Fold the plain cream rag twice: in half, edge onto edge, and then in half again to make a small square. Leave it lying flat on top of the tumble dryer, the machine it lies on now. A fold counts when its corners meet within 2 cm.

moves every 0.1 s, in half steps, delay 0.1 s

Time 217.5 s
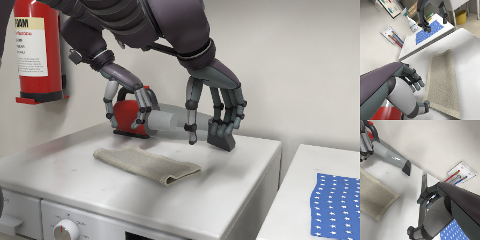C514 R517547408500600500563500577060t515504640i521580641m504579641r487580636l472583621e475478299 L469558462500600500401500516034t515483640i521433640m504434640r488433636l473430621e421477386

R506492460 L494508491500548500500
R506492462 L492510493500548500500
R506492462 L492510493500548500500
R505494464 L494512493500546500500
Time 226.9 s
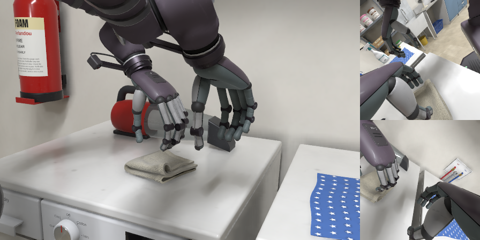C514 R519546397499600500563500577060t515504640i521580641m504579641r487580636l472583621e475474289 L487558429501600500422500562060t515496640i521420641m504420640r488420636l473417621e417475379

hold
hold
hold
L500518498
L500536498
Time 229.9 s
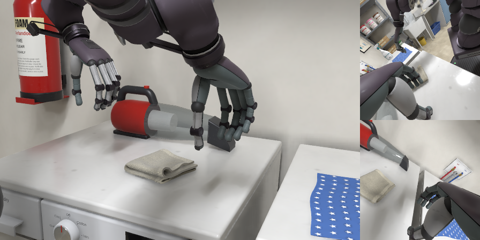C514 R519546398500600500563500577060t515504640i521580641m504579641r487580636l472583621e475474289 L448542454501600500422501562060t515496640i521421641m504420641r488420636l473417621e419476385

hold
hold
hold
hold
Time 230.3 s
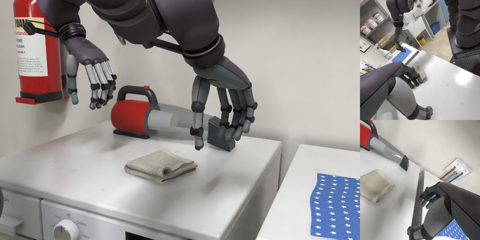C514 R519546397499600500563500577060t515504640i521580641m504579641r487580636l472583621e475474289 L447542455500600500422500562060t515496640i521421641m504420641r488420636l473417621e419476385

hold
hold
hold
hold
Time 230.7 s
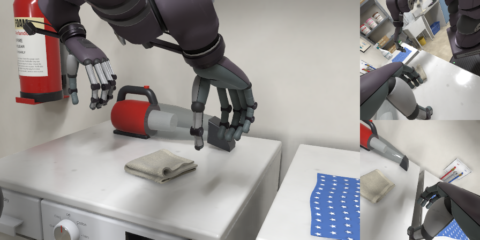C514 R519546398499600500563500577060t515504640i521580641m504579641r487580636l472583621e475474289 L447542455500600500422500562060t515496640i521421641m504420641r488420636l473417621e419476385

hold
hold
hold
hold
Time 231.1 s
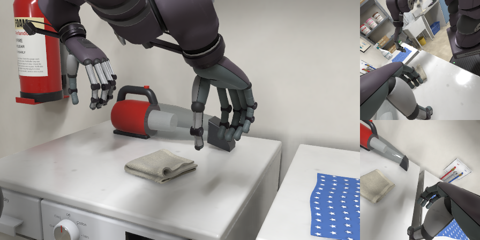C514 R519546398499600500563500577060t515504640i521580641m504579641r487580636l472583621e475474289 L447542455500600500422500562060t515496640i521421641m504420641r488420636l473417621e419476385

done
